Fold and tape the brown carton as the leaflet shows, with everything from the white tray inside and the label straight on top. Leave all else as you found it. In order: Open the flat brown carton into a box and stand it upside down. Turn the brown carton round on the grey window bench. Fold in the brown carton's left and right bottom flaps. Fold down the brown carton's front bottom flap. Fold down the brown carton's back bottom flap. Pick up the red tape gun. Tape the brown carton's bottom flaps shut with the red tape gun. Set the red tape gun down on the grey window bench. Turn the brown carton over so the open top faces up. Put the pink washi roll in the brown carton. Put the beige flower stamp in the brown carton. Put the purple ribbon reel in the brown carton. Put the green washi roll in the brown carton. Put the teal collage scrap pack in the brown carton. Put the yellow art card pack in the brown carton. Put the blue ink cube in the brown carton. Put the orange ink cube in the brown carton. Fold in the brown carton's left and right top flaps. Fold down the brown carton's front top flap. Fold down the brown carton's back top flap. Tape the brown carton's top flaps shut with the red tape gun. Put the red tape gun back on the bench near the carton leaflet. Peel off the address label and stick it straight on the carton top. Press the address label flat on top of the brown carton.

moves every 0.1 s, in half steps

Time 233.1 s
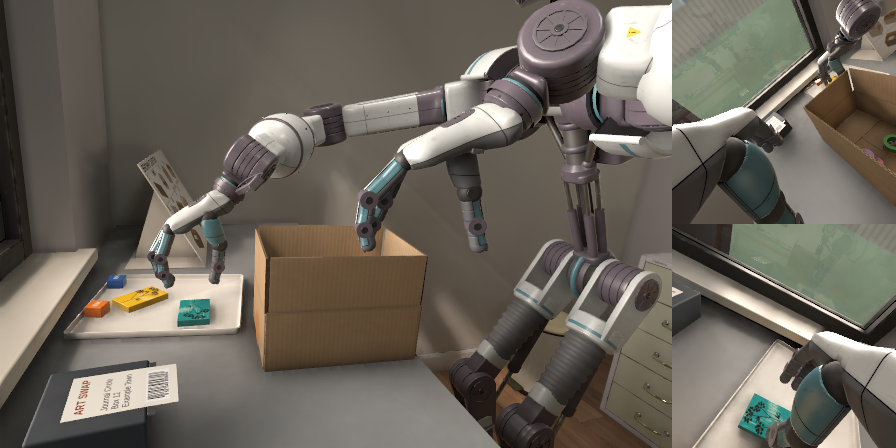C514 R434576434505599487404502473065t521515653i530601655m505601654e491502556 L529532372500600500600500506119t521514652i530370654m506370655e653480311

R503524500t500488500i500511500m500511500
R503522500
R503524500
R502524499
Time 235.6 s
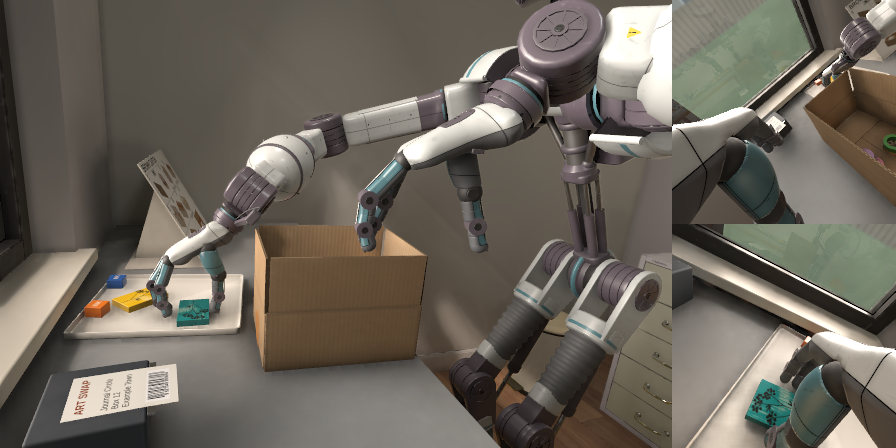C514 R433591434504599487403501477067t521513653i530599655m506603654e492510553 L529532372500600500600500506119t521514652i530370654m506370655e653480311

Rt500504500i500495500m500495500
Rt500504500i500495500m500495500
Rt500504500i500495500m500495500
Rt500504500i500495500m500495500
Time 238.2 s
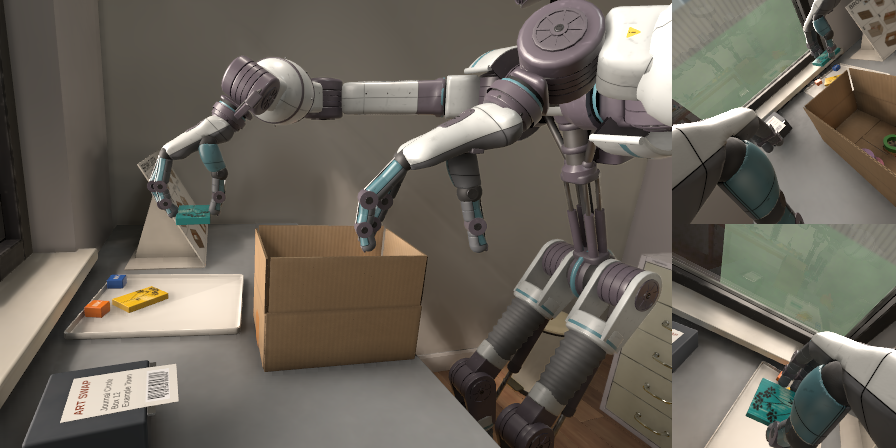C514 R436540433508599490403506477052t521519653i530591655m506592654e488484556 L529532371500600500600500506119t521514652i530370654m506370655e653480311

R584480471e496490485
R597494466e496496485
R603500464e495500476
R605500462502498496500e494500469
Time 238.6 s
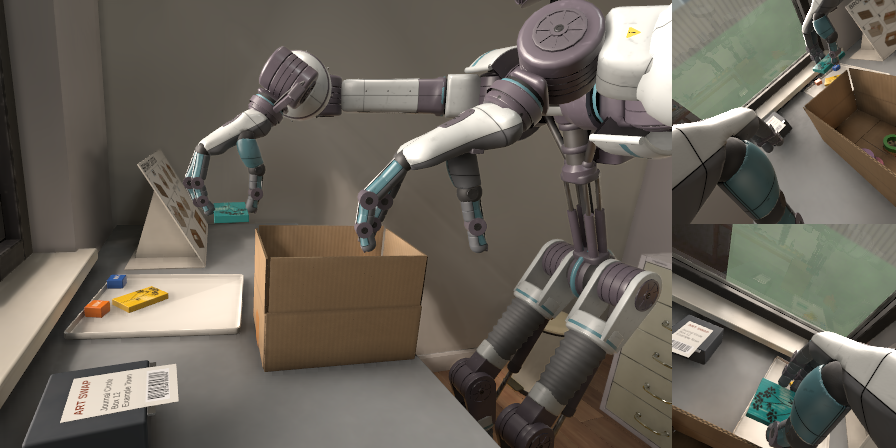C514 R456537427508599491403506477052t521519653i530591655m506592654e487482553 L529532372500600500600500506119t521514652i530370654m506370655e653480311

R605500462e494500462
R603500464e494500459
R602506465e494504456
R594508465502500499500e495506451
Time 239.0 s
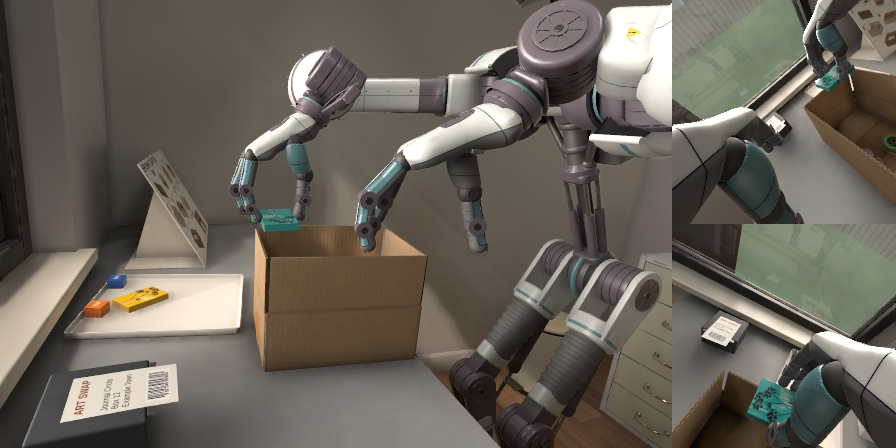C514 R478537419510599492403507476052t521519653i530591655m506592654e486483545 L529532371500600500600500506119t521514652i530370654m506370655e653480311

R581526471e496516455
R561548478e498526464
R537570486e501538479
R520586493500498497500e506548488
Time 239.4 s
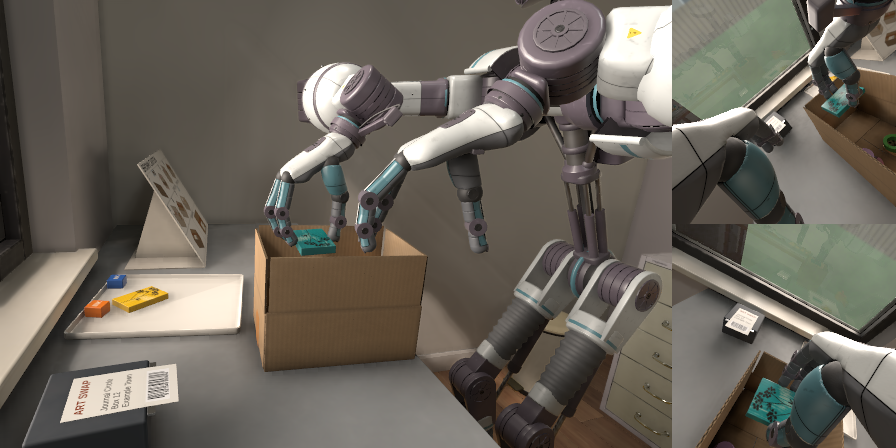C514 R491547414510599492403508476052t521519653i530591655m506592654e486488537 L529532371500600500600500506119t521514652i530370654m506370655e653480311

R507602500e508556497
R501608502e509560498
R501608502e512558499
R500602500e513554497
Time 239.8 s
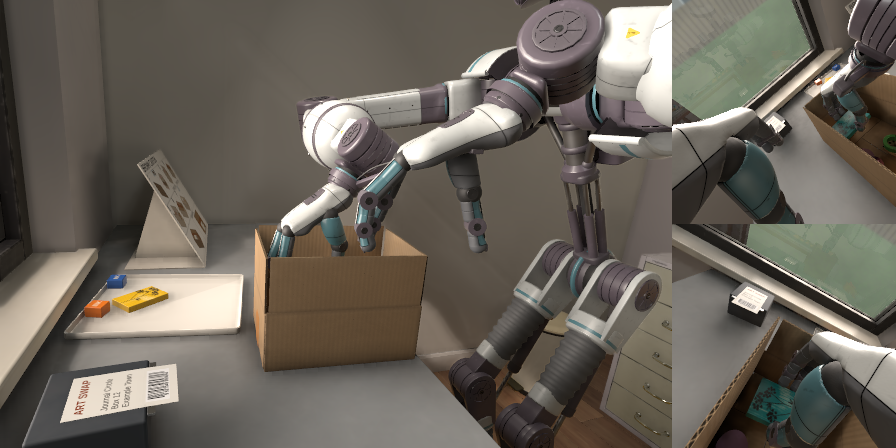C514 R492569414511599493403509476052t521519653i530591655m506592654e488500536 L529532372500600500600500506119t521514652i530370654m506370655e653480311

R502592499e512548496
R503582500e510544497
R500560500e509534498
R498546501e507526500
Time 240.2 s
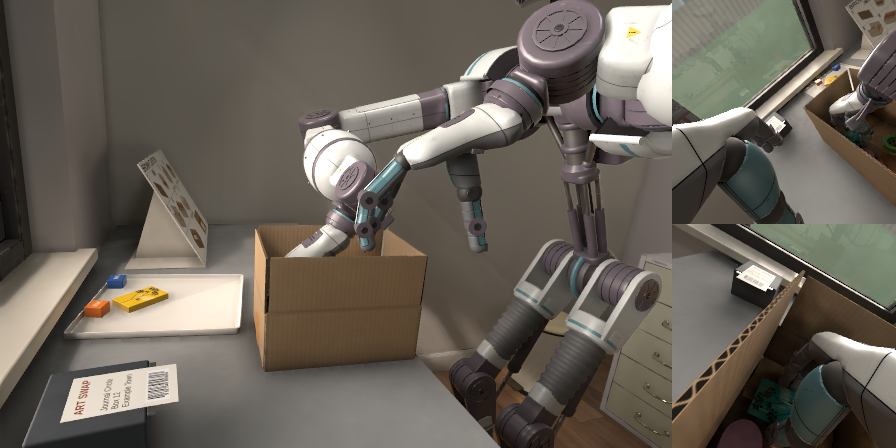C514 R492586414511599493403509476052t521519653i530591655m506592654e490509535 L529532371500600500600500506119t521514652i530370654m506370655e653480311

R500524500e504514499
R501510502e502504499
hold
hold
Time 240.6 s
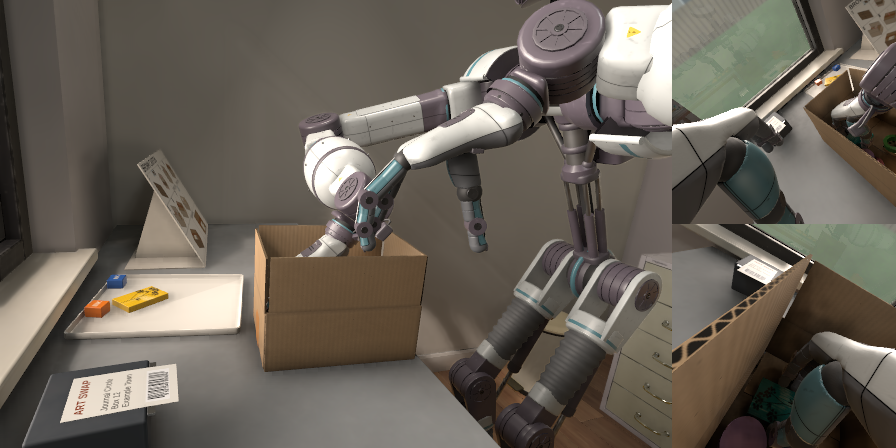C514 R492589414511599493403509476052t521519653i530591655m506592654e490510535 L529532371500600500600500506119t521514652i530370654m506370655e653480311

R500498500t500510499i500494499m500497499
R500496500t500503500i500498500m500499500
R500496500t500499500i500501500m500501500
R500496500
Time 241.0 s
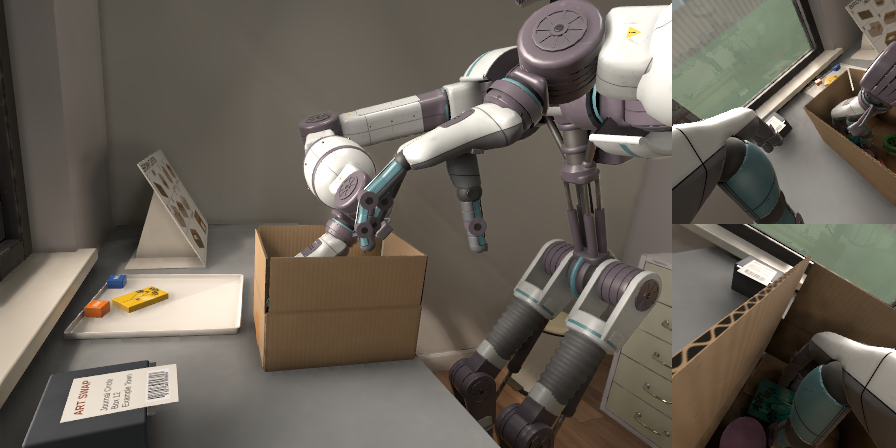C514 R492589414511599493403509476054t521517654i530592655m506593654e490510535 L529532371500600500600500506119t521514652i530370654m506370655e653480311

R500494500i500501500m500501500
R500490500t500499500i500503500m500503500
R504472502t500496500i500508500m500507500
R508450501t500493500i500511500m500509500
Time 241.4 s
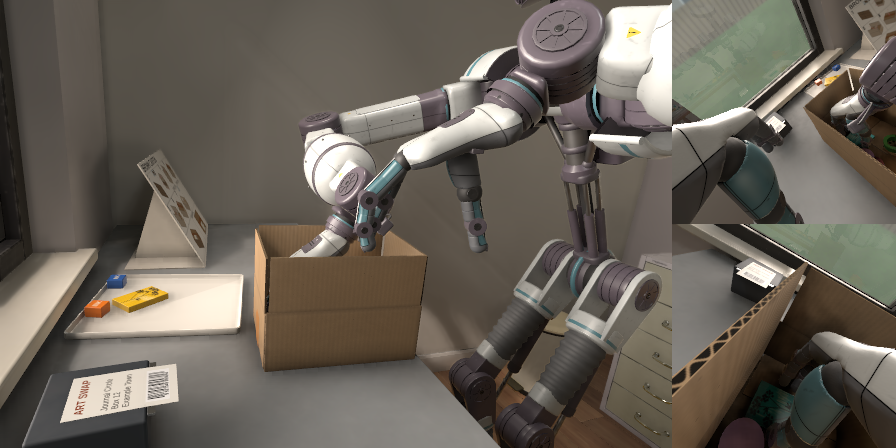C514 R492586414511599493403509476059t521516653i530595655m506597654e490509536 L529532371500600500600500506119t521514652i530370654m506370655e653480311

R511424501t500491500i500512500m500510500e490460503
R512408503t500490500i500511500m500511500e487448500
R512394503t500491500i500509500m500510500e487442500
R512390503t501495500e489442499
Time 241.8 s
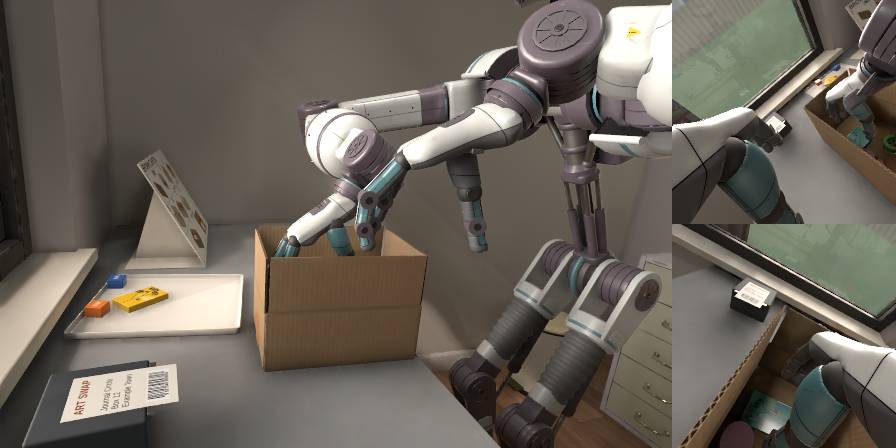C514 R495568415511599492403509476085t521505653i530610655m506610655e488500537 L529532372500600500600500506119t521514652i530370654m506370655e653480311

R507388502e490440497
R500392503502502499500e492442499
R485406507502504499500e494448505
R466424511503506500500e496458511
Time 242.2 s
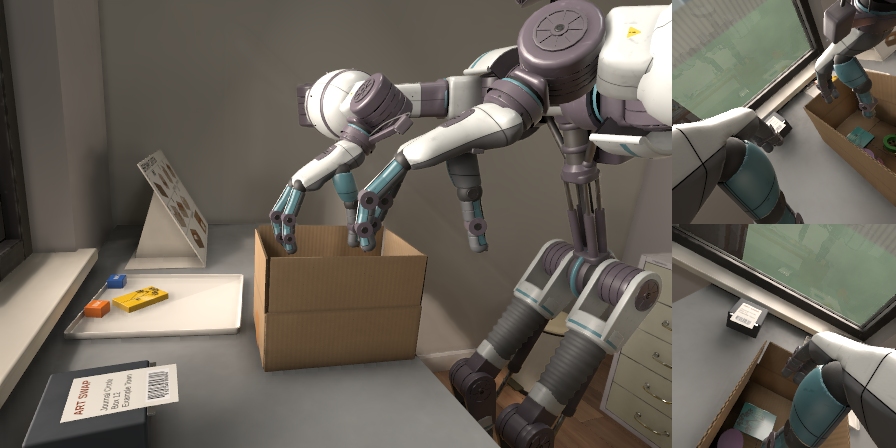C514 R495545416511599492403509477089t522503653i530612655m506613654e486488537 L529532371500600500600500506119t521514652i530370654m506370655e653480311

R439450519503508500500t500501500e499468521
R418472525501510502500e500476530
R403488532501514502500e502486532
R396496535503516500500e503492530
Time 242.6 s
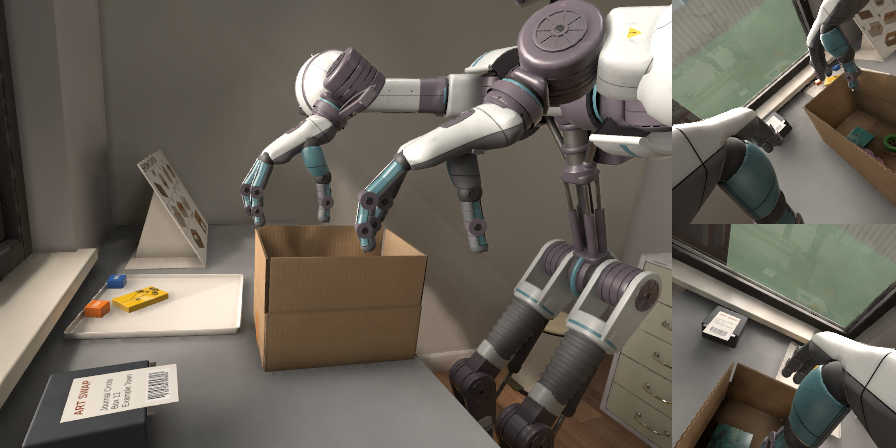C514 R479538421510599493402508484089t522503653i530612655m506613654e486483543 L529532372500600500600500506119t521514652i530370654m506370655e653480311

R390496534501516502500e504494525
R392498533502514503500e503494520
R392500533502514503500e501496514
R392498533502516503500e500496507
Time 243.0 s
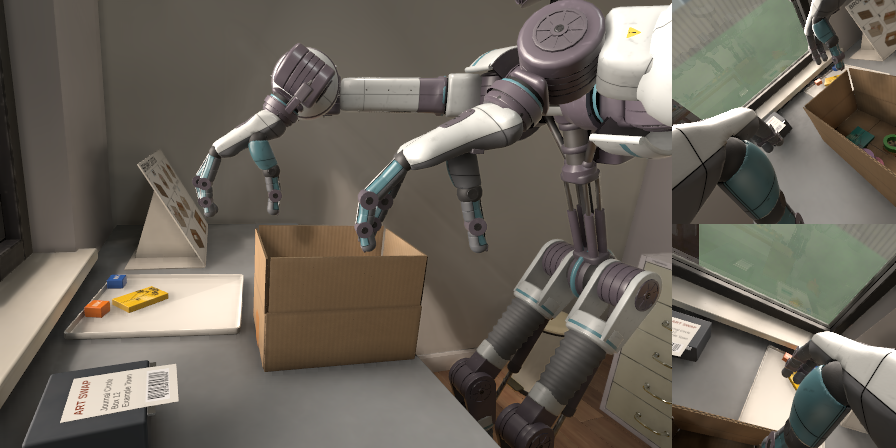C514 R456538428509599494400508495088t522503653i530612655m506613654e486482547 L529532372500600500600500506119t521514652i530370654m506370655e653480311

R393500534502516503500e501496504
R396506532502518503500e500498497
R400520531504522505500e499506488
R408538528504524505500e498514481
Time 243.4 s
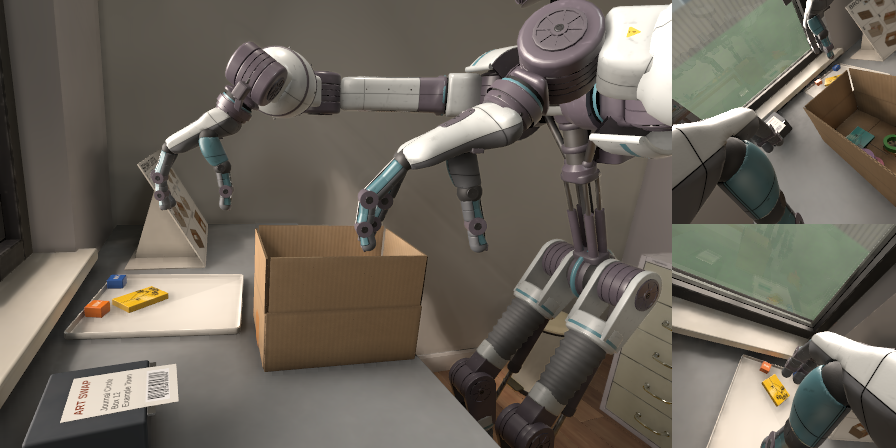C514 R434539435507600495401507509088t522503653i530612655m506613654e486481546 L529532372500600500600500506119t521514652i530370654m506370655e653480311

R417556523504530505500e498524471
R423570521505534506500e498530458
R427582520505536506500e498538448
R431586518505536506500e501540442
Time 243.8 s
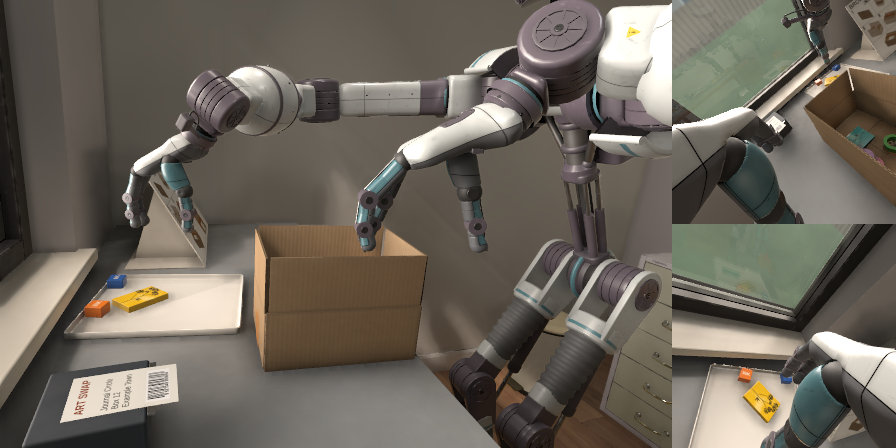C514 R417553440504600497405505532088t522503653i530612655m506613654e486487538 L529532372500600500600500506119t521514652i530370654m506370655e653480311

R439592516505534506500e502544440
R447594516505530506500e504546439
R461602512504522505500e508552448
R474596505502514503500e510548454
